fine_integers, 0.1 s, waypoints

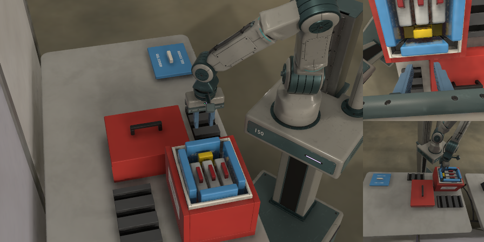R 322 -190 290, 0 -1 -100, 77 -64 1, 36. Base. Camera 1238 435 1391, -56 -44 -70, -61 79 -1
32151,-19049,28952,28339,13280,-40,3595,0,0,0

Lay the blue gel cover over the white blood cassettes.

27824,-23751,27045,28315,13373,19,3595,-8,7,-9
